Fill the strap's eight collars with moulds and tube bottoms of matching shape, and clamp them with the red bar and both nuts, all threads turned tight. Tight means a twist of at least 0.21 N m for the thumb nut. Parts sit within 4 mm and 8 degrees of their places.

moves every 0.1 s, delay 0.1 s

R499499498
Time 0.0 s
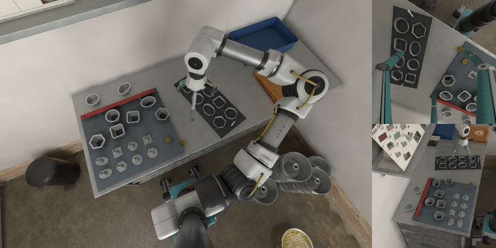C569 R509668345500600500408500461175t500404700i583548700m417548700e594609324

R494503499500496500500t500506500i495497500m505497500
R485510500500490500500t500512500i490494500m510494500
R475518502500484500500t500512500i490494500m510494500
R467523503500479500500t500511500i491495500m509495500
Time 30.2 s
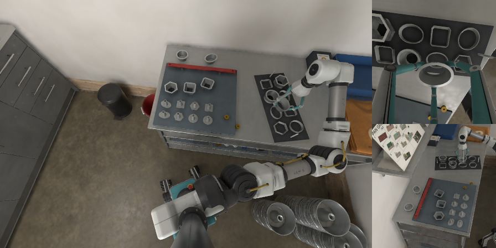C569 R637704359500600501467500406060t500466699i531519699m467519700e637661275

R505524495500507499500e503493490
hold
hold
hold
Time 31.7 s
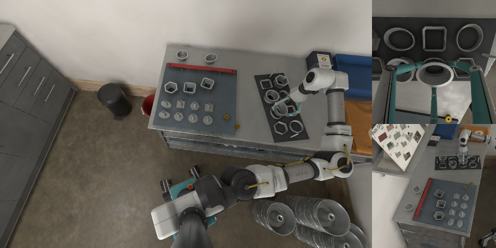C569 R639714358498600499460498408060t500465699i531519699m467519700e639658269

R499516499
R499514498t500503500i491498499m511496498
R499509498t500501500i497499500m504499500
Rt500499500i501500500m499500500
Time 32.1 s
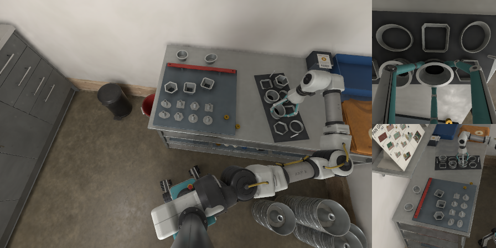C569 R639720358497600497461496408061t500465699i532519699m467520700e638658270

Rt500499500i501501500m499500500
Rt500498500i501501500m499501500
Rt500497500i502502500m499501500
Rt500492500i506503500m496503500
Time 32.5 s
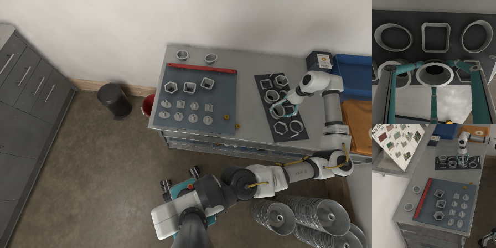C569 R639721358497600497461496408064t500464699i533519699m465521700e639658270

Rt500485500i511506500m490505499
Rt500486500i511506500m490506499
Rt500492500i507504500m494503500
hold
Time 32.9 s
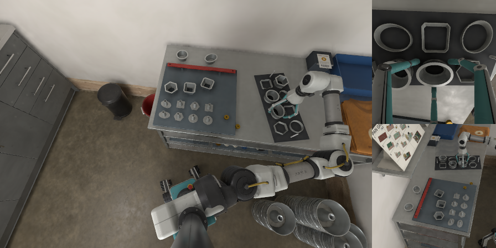C569 R639721358497600497461496408090t500448699i544526699m455526699e638658270

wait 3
R499486499
R498473499
R494460500e499498509
R487454501t500503500i498498500m502499500e498498513
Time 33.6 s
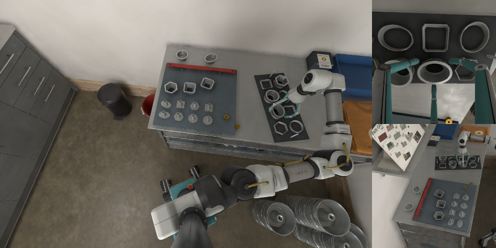C569 R639717358497600498461496408092t500447699i545526699m455526700e638658270

R471458505t500504500i495497500m504497500
R455465509t500508500i489494500m510494499
R440478513500499499500t500502500i498499500m502499500
R430487515t500499500i503502500m498502500
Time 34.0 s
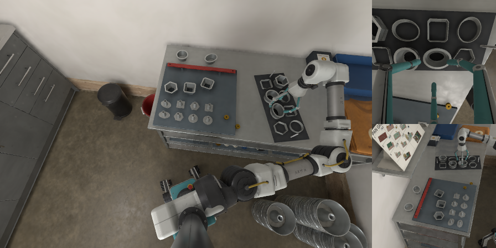C569 R630705360497600498461497408077t500454699i538522699m462522699e638657274

R425495516i505503500m495503500
R424498516t500498500
R423499516
R423499516501500500500
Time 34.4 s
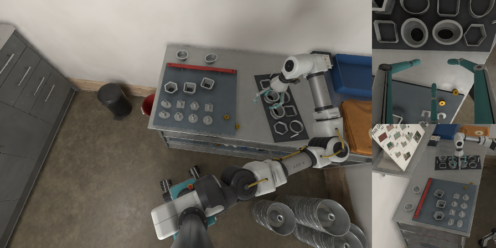C569 R608703365498600498462497408085t500451699i542525699m457525699e635654283

R423498516
R423498516
R423498516
R423499516
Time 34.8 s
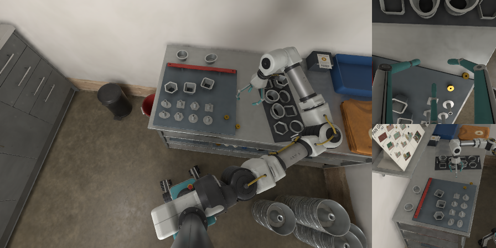C569 R585703371499600498462498408086t500451699i542525699m457525699e631650295

R423499516501499500500
R423499516e467487546
R423499516e463485546
R423498516
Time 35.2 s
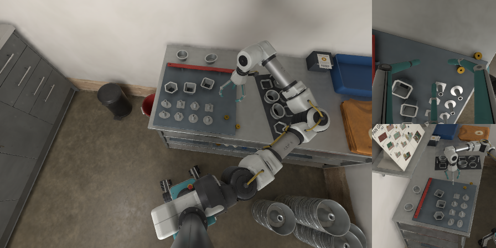C569 R561703376499600499462498407086t500451699i542525699m457525699e621647310

R424498516
R424498517
R424498516501499500500
R423498516
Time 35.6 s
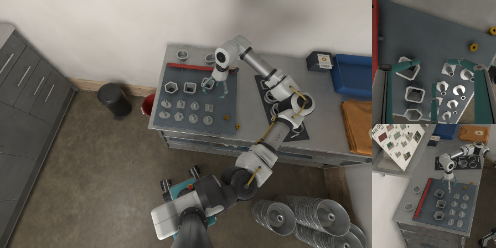C569 R538703382499600499463499407086t500451699i542525699m457525699e608643324

R423499516e442493537
R423499516e439492534
R423499516
R423498516
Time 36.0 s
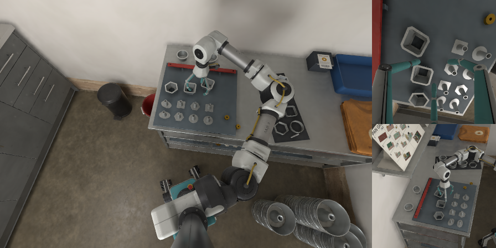C569 R515703387500600499463499407086t500451699i542525699m457525699e590640336

R423498516501499500500
R424498516
R428500515
R434502513
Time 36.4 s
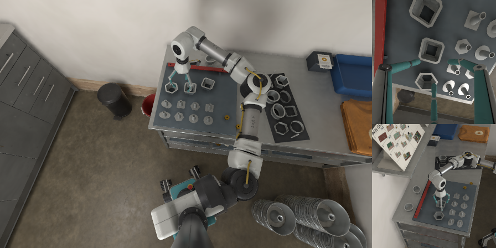C569 R491703392500600499464499407086t500451699i542525699m457525699e569638344

R450509509501500500500
R467515506
R483515503
hold
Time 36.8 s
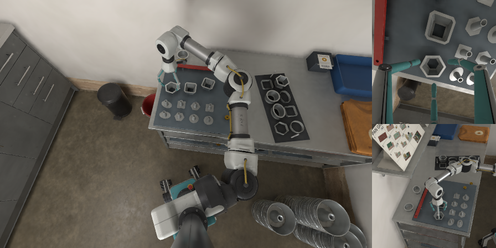C569 R477706396500600499464499407086t500451699i542525699m457525699e552639347

hold
hold
hold
hold
hold
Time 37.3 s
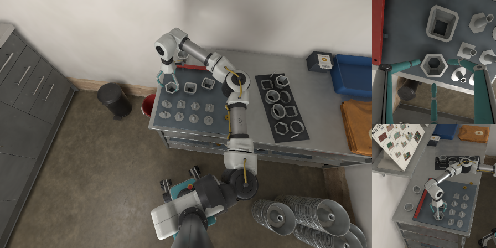C569 R475708396500600500464500407086t500451699i542525699m457525699e550640347

R500499498
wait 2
R500511498
R500523498
R500531498
R500531498
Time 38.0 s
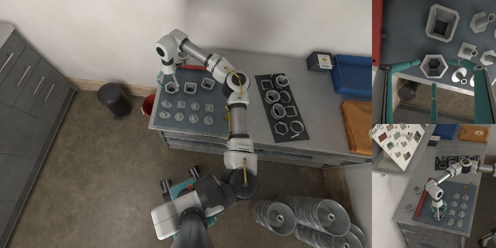C569 R476710396500600500464500407086t500451699i542525699m457525699e551641348

R500522498
hold
hold
Rt500503500i498498500m502499500
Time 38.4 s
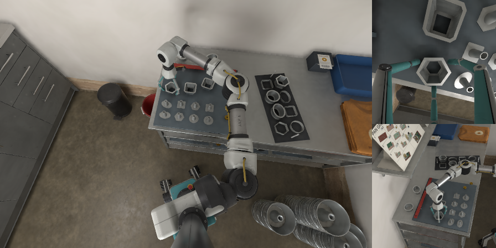C569 R476719396500600500464500407086t500451699i542525699m457525699e551645348

Rt500508500i493496500m507496500
Rt500512500i490494500m510494500
Rt500512500i490494500m510494500
Rt500512500i490494500m510494500
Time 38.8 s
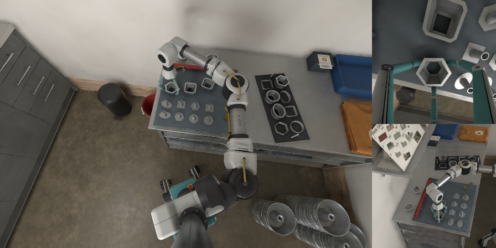C569 R476719396500600500464500407071t500459699i536521699m463521699e551646348

Rt500501500i499499500m501499500
Rt500503499i494496499m507496499
Rt500507498i488493497m512493497
hold
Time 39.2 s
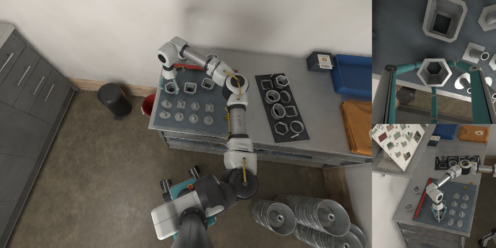C569 R476719396500600500464500407062t500463700i532518700m467519700e551646348

hold
R499486499
R500473499
R501459498501498500500
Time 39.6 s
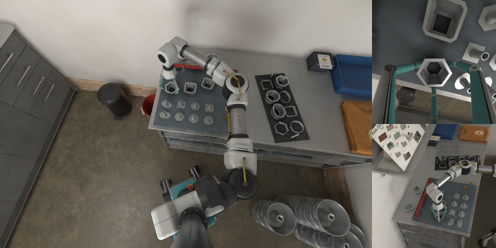C569 R476719396500600500464500407060t500465699i532518699m468519699e551645348

R504452496501496500500
R514452492500494500500
R526456487500492500500
R543468481500491499500e544485492
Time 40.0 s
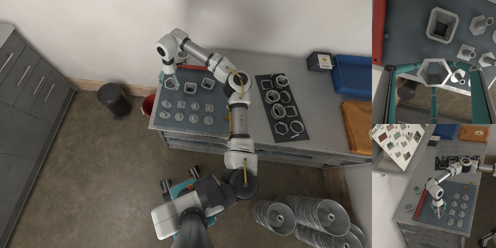C569 R477706396500600500467500406060t500465699i532518699m468519699e552640347

R557480476500490499500
R566490473500489500500
R570496471499489500500
R571498470499489500500i488495498
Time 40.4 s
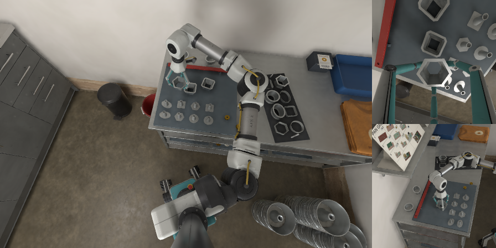C569 R492698390500600501477501403060t500465699i532518699m468519699e569636344

R570498469499489499500
R570498469499489499500
R570498470499488499500
R570498470500488500500
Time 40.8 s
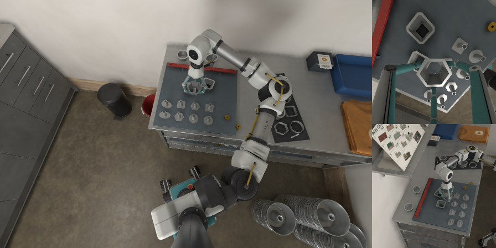C569 R514698381500600501489501401060t500465699i531518699m468519699e590638336

R571499470500488500500
R571499470500489500500
R570499470499489499500
R570498470499489499500
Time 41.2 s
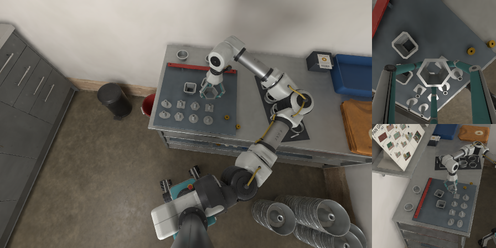C569 R536698372499600501502501400060t500465699i531518699m468519699e609642323

R570498470499489499500
R570498470500489499500
R570499470500489500500
R570499470500489500500
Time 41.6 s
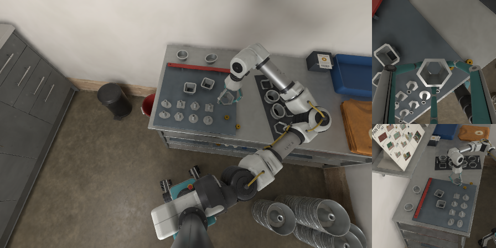C569 R558698364500600501513501401060t500465699i531518699m468519699e623646307

R571499470499489499500
R571498470499489499500
R570498470499488499500m512495497
R570499470500488500500e519519443
